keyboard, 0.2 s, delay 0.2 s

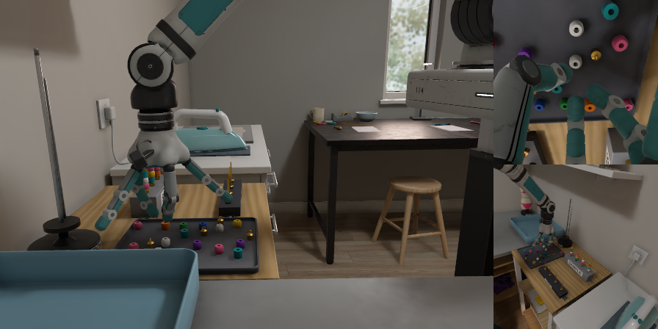R -155 240 633, 0 100 0, -53 0 85, 22, tips 0 -19 147, 112 -36 130, 11 15 146, -11 15 147, -113 -36 129. Base. Camera 313, 0 24 97, 100 2 0

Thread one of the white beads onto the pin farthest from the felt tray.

> a1 f20
